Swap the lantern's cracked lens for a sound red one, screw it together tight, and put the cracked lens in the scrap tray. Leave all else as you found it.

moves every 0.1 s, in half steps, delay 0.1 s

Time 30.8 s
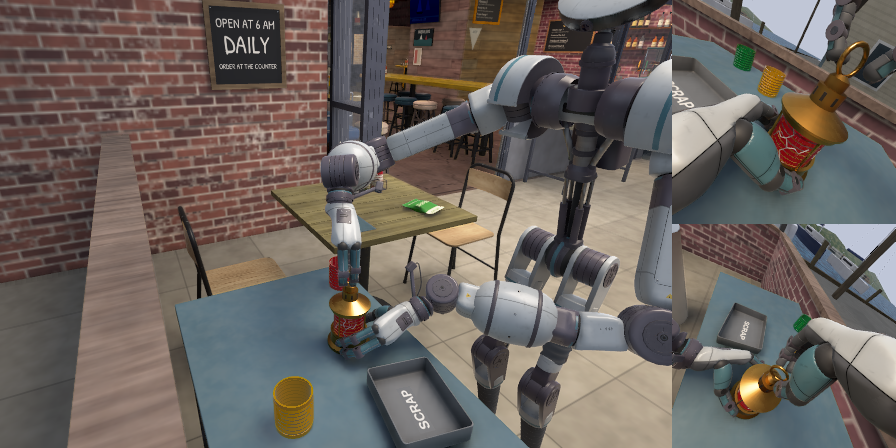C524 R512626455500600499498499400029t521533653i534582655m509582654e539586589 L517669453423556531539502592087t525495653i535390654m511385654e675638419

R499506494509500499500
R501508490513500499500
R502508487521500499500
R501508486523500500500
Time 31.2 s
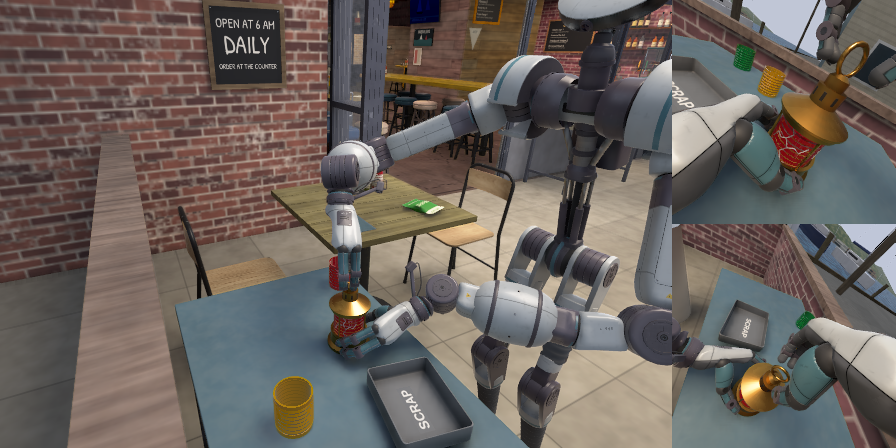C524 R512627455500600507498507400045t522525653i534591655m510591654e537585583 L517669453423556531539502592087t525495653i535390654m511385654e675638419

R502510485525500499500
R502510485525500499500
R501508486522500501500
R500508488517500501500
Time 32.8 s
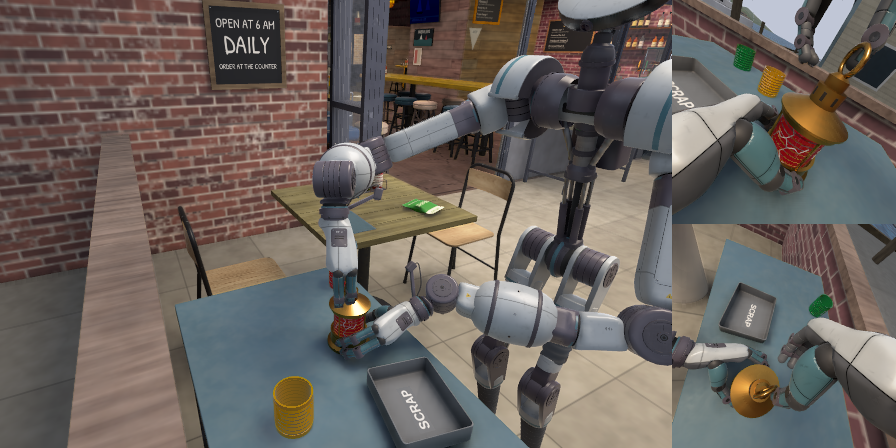C524 R510629444500595531501531405049t520522653i534591655m510591654e533580559 L517669453423556531539502592087t525495653i535390654m511385654e675638419

R535500493500498500500
R537504511499496498500t502502500
R527504526
R510502536500498500500t502499500
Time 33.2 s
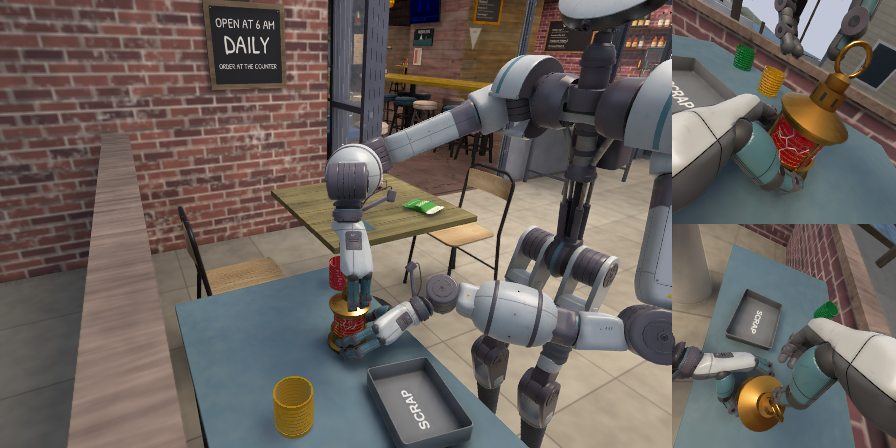C524 R517628443499595531504531405044t520527653i534591655m510591654e533581562 L517669453423556531539502592087t525496653i535390654m511386654e675638419

R497502537500498500500t502498501
R480502533500498500500
R468502521501496497500t500497501
R459502506t499497500
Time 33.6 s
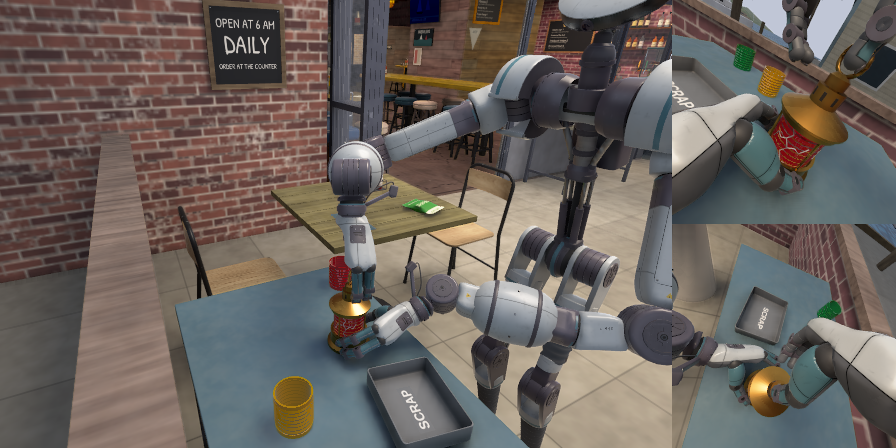C524 R516628451498595530505531405044t523527654i534591655m510591654e533581568 L517669453423556531539502592087t525495653i535390654m511386654e675638419

R459502490500498500500t498497500
R470502474500496500500
R483502464t497499499
R500502461500496500500t497501499
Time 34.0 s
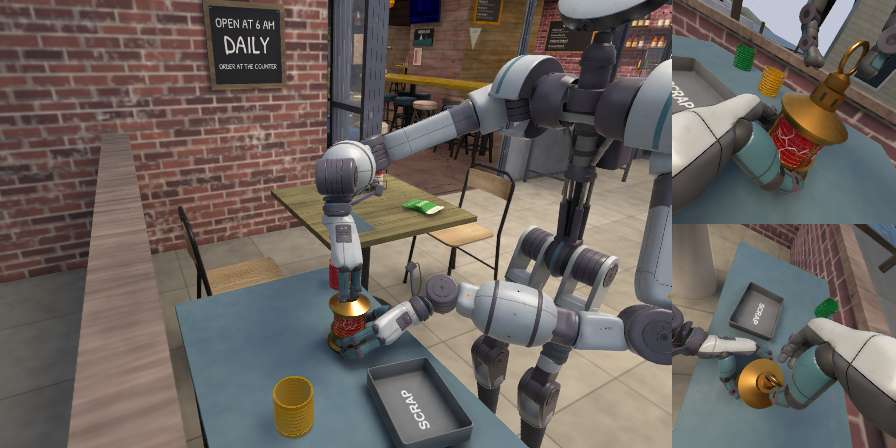C524 R510628449498595530507531405048t523522654i534591655m510591654e533580564 L517669453423556531539502592087t525495653i535390654m511386654e675638419

R514502466
R529500475501498502500t499504500
R536500490501496502500t500504500
R535502507t502504500
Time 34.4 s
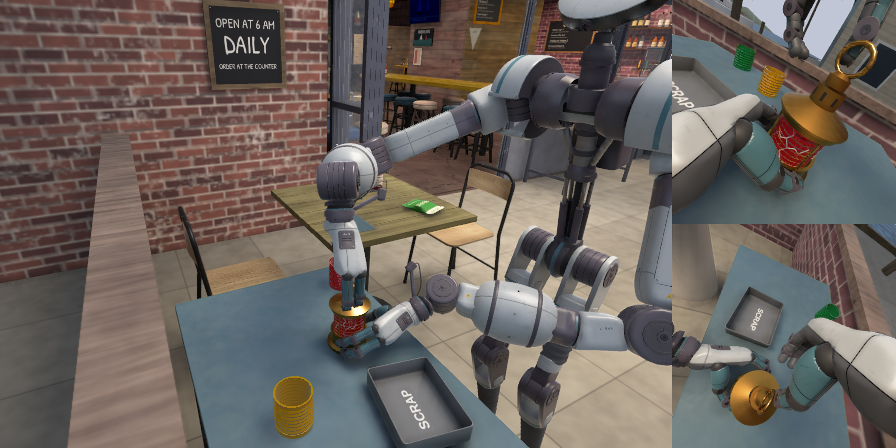C524 R514628442497595531510531405048t518523653i534591655m510591654e533581558 L517669453423556531539502592087t525495653i535390654m511386654e675638419

R530504522499498498500t503503500
R515502533499498498500t503501500
R498502539500498500500t503499500e499494540
R481502535500496500500t502497500
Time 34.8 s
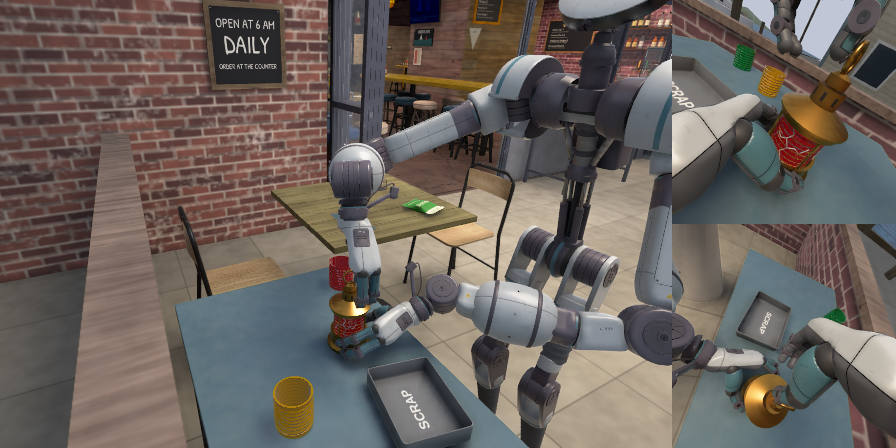C524 R519628447496595530512531406042t521529653i534591655m510591654e533581565 L517669453423556531539502592087t525495653i535390654m511386654e675638419

R469502526t501496500
R463504508501498497500t499496501
R460504491502498499500t498496501
R467502476500496500500
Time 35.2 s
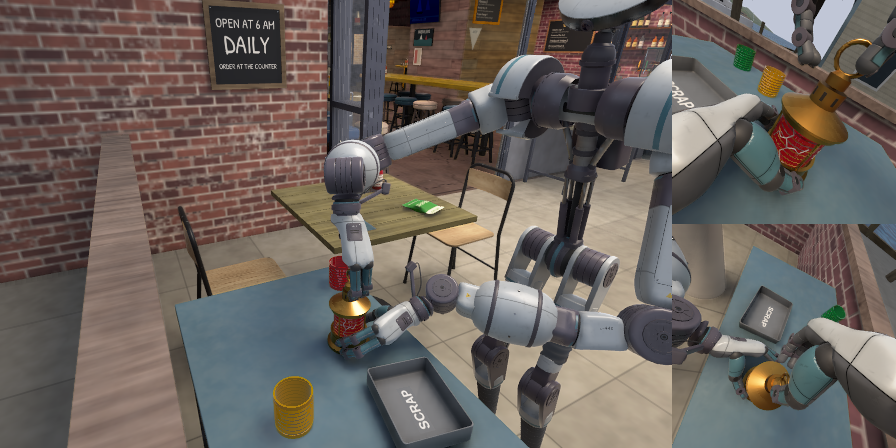C524 R513628451496595530514531406046t524525653i534591655m510591654e533580566 L517669453423556531539502592087t525495653i535390654m511386654e675638419

R479502466500496500500t497499500
R498500462500496500500t497501499
R513500464t497502499
R527502475500496500500t498503499
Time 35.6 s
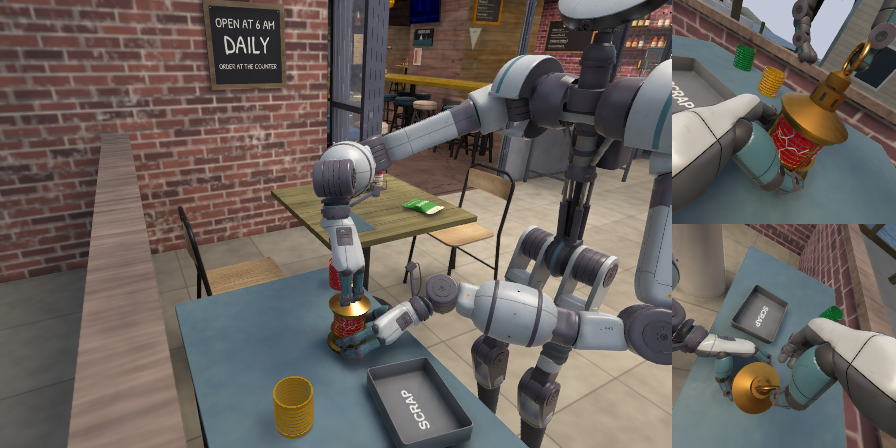C524 R511628444495595530516531406050t521521653i534591655m510591654e533580558 L517669453423556531539502592087t525495653i535390654m511386654e675638419

R535502488t500504500
R535502504500498500500t502504500
R530502519500498500500
R517504532500496500500t504501500
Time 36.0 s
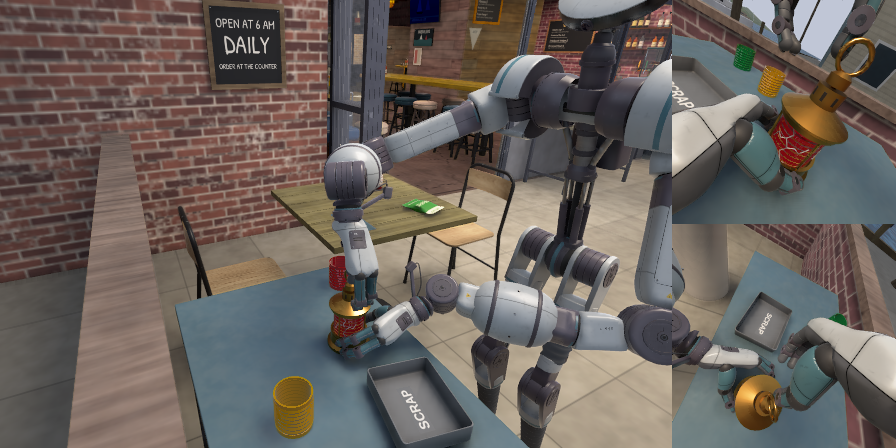C524 R518628443494595530519531407045t518526653i534591655m510591654e533581560 L517669453423556531539502592087t525495653i535390654m511386654e675638419

R502504538
R484502535500498500500
R470502527t501497501e496488524
R462502511501496497500t500496501
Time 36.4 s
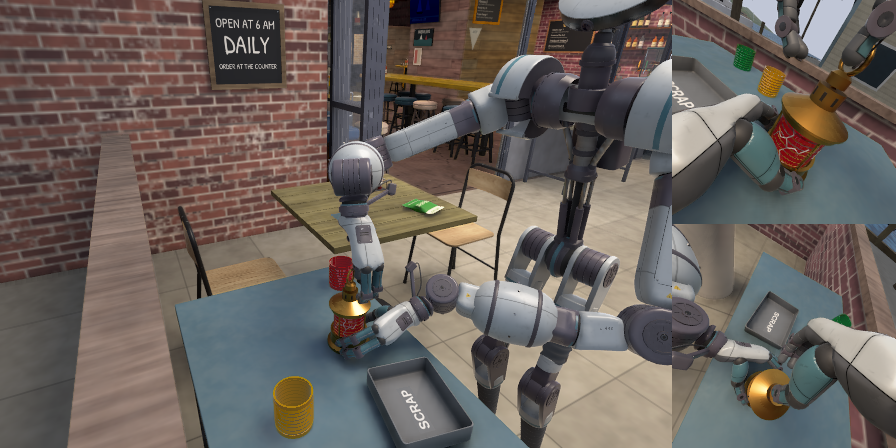C524 R519628450493595530520531407043t523528653i534591655m510591654e533581566 L517669453423556531539502592087t525495653i535390654m511386654e675638419

R459502494t499496501
R466502478500498500500t497497500
R478500467500496500500
R495500461t496500499
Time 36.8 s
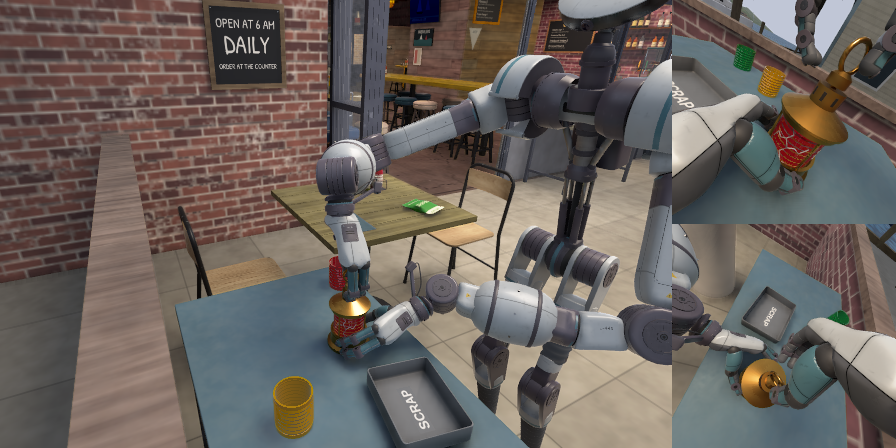C524 R511628449493595530523531408049t524522654i534591655m510591654e532579562 L517669453423556531539502592087t525495653i535390654m511386654e675638419

R511502463500496500500t497502499
R526504473t498503499
R534502487500498500500t500504500
R537502503500496500500t502504500
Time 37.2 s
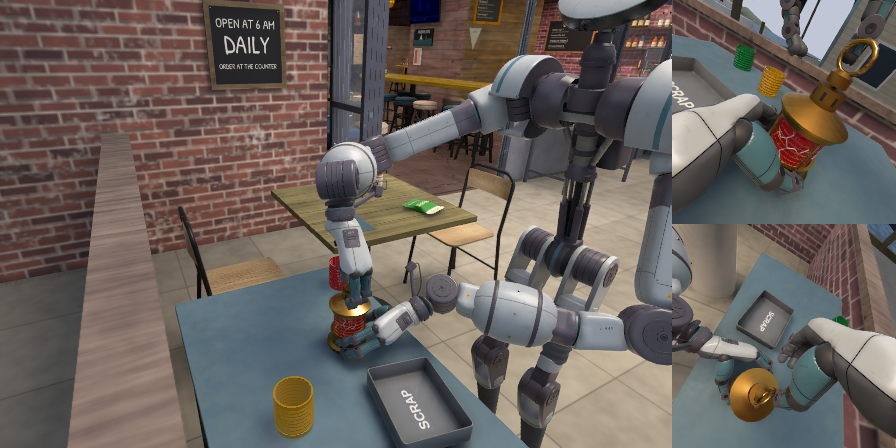C524 R515627442492595530525531408049t518522653i534591655m510591654e533580557 L517669453423556531539502592087t525495653i535390654m511386654e675638419

R532502518t503504500
R519504531500498500500
R502502538500498500500t503500500
R487502536500498500500t503498501
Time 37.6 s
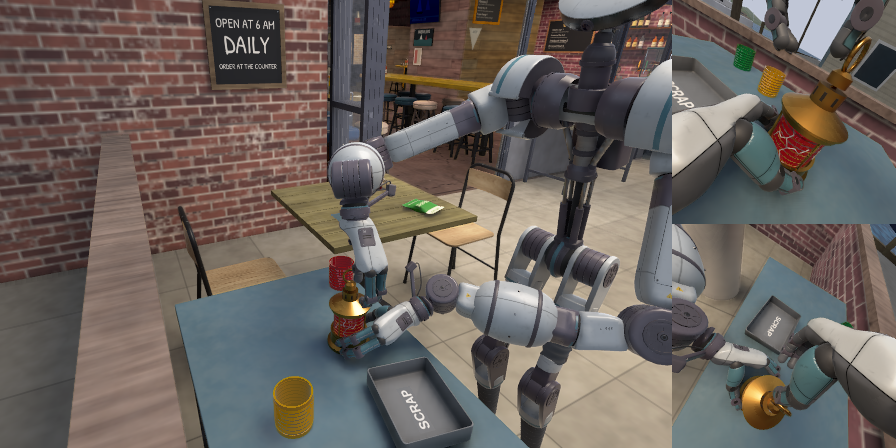C524 R521627447491595529527531409043t520528653i534591655m510591654e533581564 L517669453423556531539502592087t525495653i535390654m511386654e675638419

R473502528502498499500t502497501
R463502513501496497500t500496501
R461502498t499497500
R467504485500498500500t498499500
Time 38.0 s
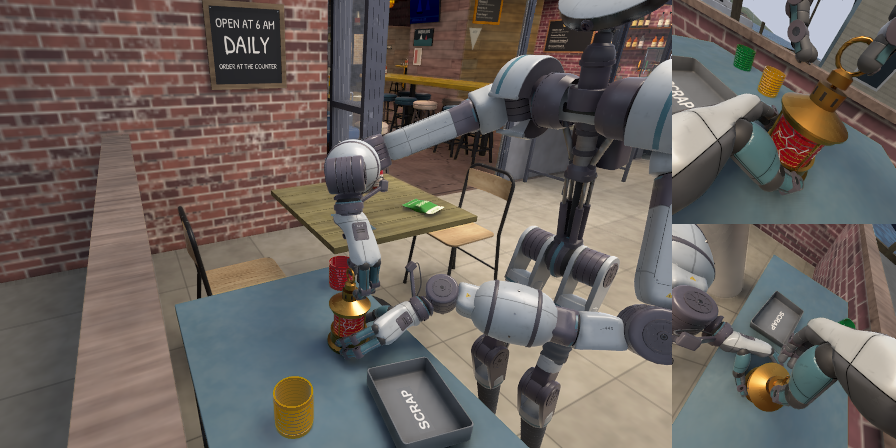C524 R515627452491595529530530410046t523525654i534591655m510591654e533580566 L517669453423556531539502592087t525495653i535390654m511386654e675638419

R479502480
R489500486500498500500
hold
hold
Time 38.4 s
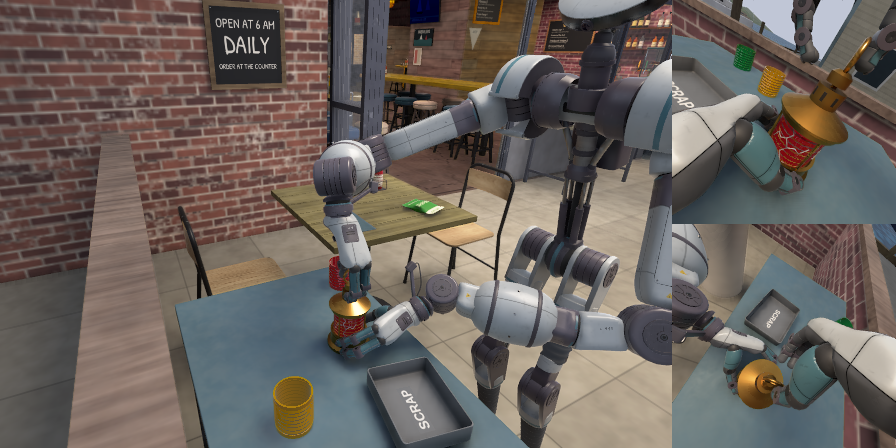C524 R512627449490595529531531410046t521525654i534591655m510591654e533579562 L517669453423556531539502592087t525495653i535390654m511386654e675638419

hold
R498502501497500499500t500504500i500497500m500497500
R499504505495500499500t501509498i499496499m499497499
R501504513491500496500t500502500i500498500m500499500
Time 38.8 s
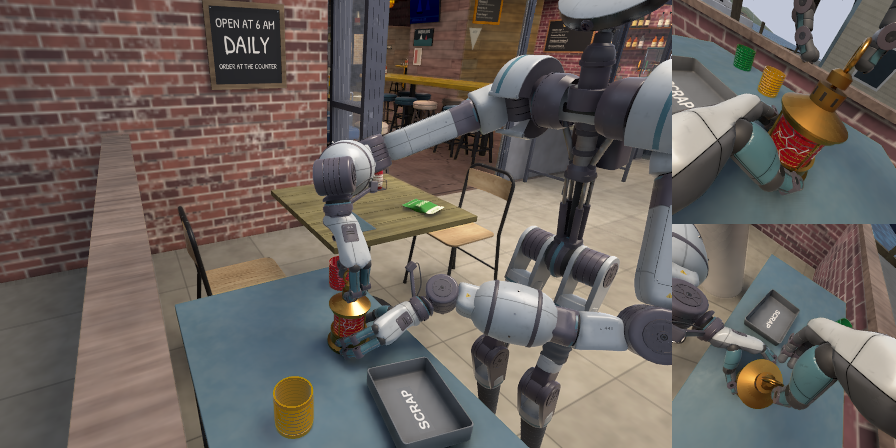C524 R512627449490596528531529409043t521526653i534590655m509590654e533580564 L517669453423556531539502592087t525495653i535390654m511386654e675638419

R501502518485500495500t500502500i500498500m500499500e505506544
R501502521483500494500t501511498i500494499m500494499
R502502522483500494500t502522494i499489497m499489497
R502506520484500493500t499496500i500502500m500501500
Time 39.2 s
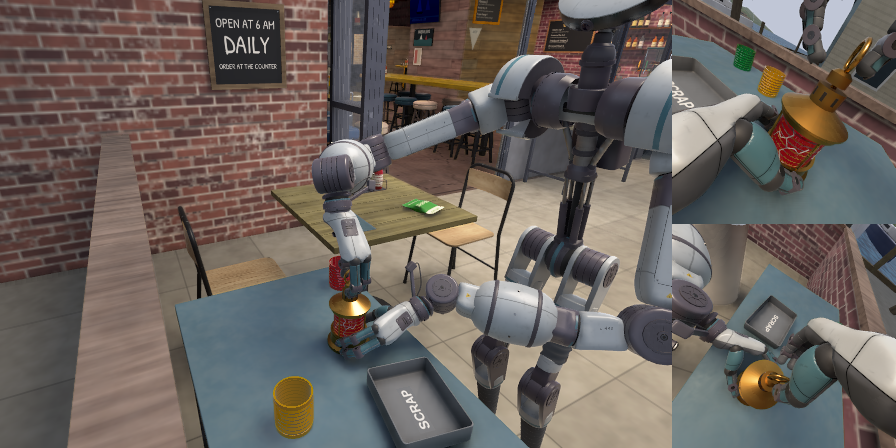C524 R513627453494598517532518407029t522536652i534584654m509585653e535582574 L517669453423556531539502592087t525495653i535390654m511386654e675638419

R500508516484500493500m500505502
R499512510484500493500
R499516505484500493500
R497514502488500496500
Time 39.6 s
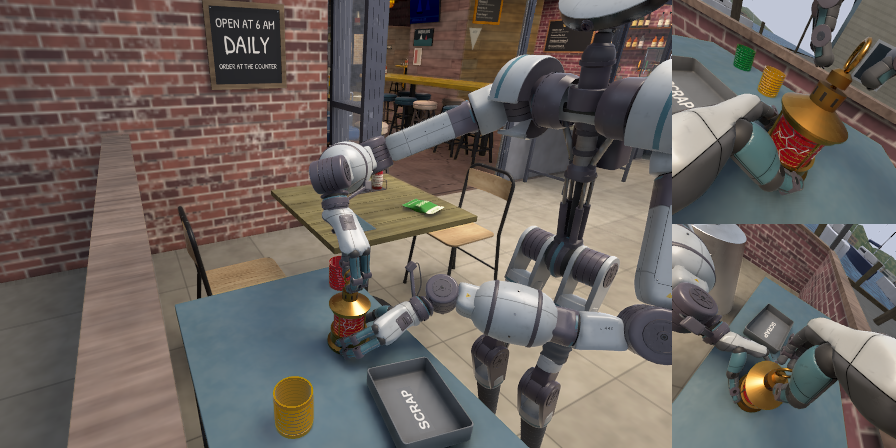C524 R514628455498600506532507406038t521530653i534587654m509588654e537585580 L517669453423556531539502592087t525495653i535390654m511386654e675638419

R496508500493500497500
R497504499497500499500
hold
hold
